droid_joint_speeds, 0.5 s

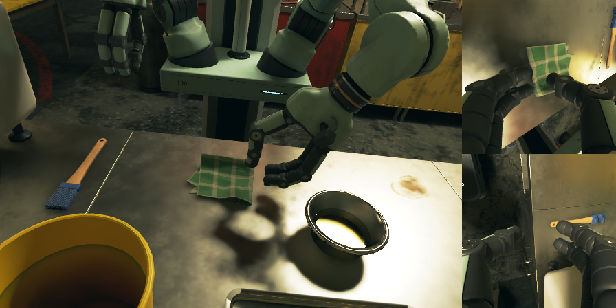R joints -47 9 -40 118 -38 54 13, 519 -237 953, 24 -2 -97, 96 -10 25, 51, tips 0 -38 177, 15 36 178, -15 36 178. L joints -14 51 -18 68 4 81 52, 706 67 865, -5 -53 -85, -9 -84 53, 21, tips 0 23 177, 15 -21 178, -15 -20 178. Torso joints 380. Camera 1142 -2 1210, -80 1 -60, -5 99 9

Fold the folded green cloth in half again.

[0.00, 0.00, 0.00, 0.00, 0.00, 0.00, 0.00, 0.66, 0.000, 0.000, 0.000, 0.000, 0.000, 0.000, 0.000, 0.000, 0.000, -0.22, 0.16, -0.10, -0.28, -0.17, 0.10, 0.25, 0.86, 0.000, 0.000, 0.000, 0.000, 0.000, 0.000, 0.000, 0.000, 0.000, 0.000]
